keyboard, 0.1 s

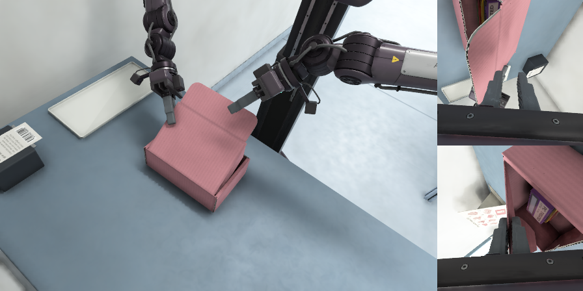R -42 596 521, 25 41 -88, 33 82 47, 5. L 106 490 487, -70 71 -10, -43 -53 -73, 20. Base. Camera 732, 11 79 60, 99 -13 0

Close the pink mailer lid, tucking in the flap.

R> x5 L> a21 f4 w18 i1 q2 l2
